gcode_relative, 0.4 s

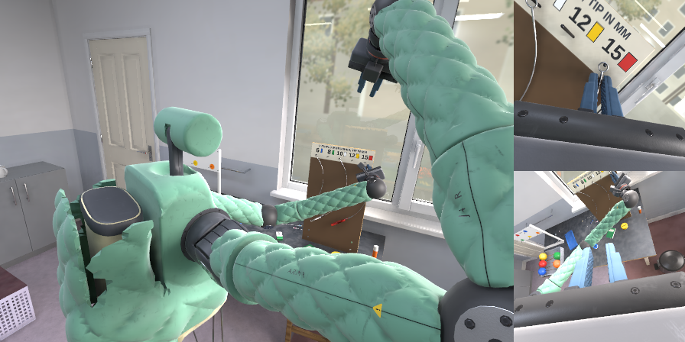R 413 -359 858, 61 49 -62, 41 -87 -29, 20. L 970 -113 498, 77 63 14, 51 -72 47, 7. Base. Camera -242 -719 856, 62 72 -30, 77 -64 4

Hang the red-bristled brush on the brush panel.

T2 G91 G1 X-3.5 Y-1.2 Z0.7 A0.0 B0.0 C0.0 S24.4
